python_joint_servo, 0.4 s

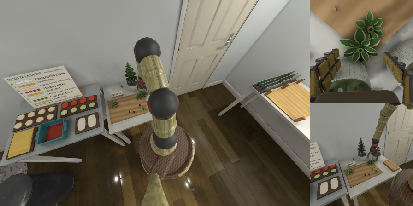R joints 41 20 42 91 8 17 -148, 475 -366 75, 17 -9 -98, 97 17 15, 98. Torso joints 243. Base. Camera 13 130 959, 27 -43 -86, -84 -54 0
arm.servo_j([0.709, 0.343, 0.725, 1.591, 0.146, 0.292, -2.580])
arm.gripper.move(0.098)
torso.move(0.243)
base.move(0.000, 0.000, 0.000)

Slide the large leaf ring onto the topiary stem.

arm.servo_j([0.710, 0.363, 0.730, 1.576, 0.150, 0.282, -2.584])
